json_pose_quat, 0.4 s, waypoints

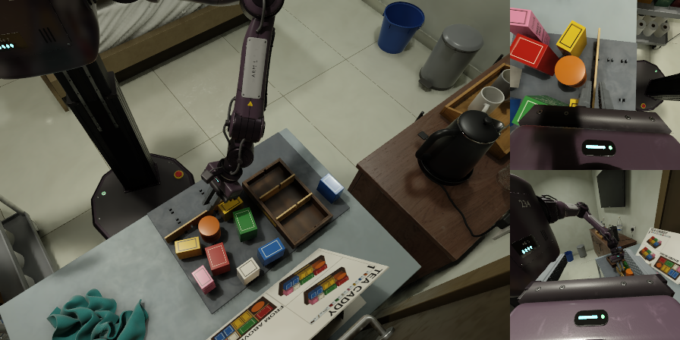R 319 -97 477, -8 99 -7, 99 8 -11, 110. L 422 285 89, 19 -53 -83, -94 -35 0, 13. Base. Camera 845 272 1015, -46 16 -87, 29 96 2
{"right": {"position": [0.319, -0.097, 0.477], "rotation": [0.527, -0.525, -0.509, -0.432], "gripper": 0.110}, "left": {"position": [0.422, 0.285, 0.089], "rotation": [0.169, 0.785, -0.546, 0.239], "gripper": 0.013}, "base": [0.000, 0.000, 0.000]}

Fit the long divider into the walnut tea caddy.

{"right": {"position": [0.319, -0.098, 0.477], "rotation": [0.528, -0.525, -0.509, -0.432]}, "left": {"position": [0.428, 0.268, 0.047], "rotation": [0.167, 0.782, -0.551, 0.241]}}
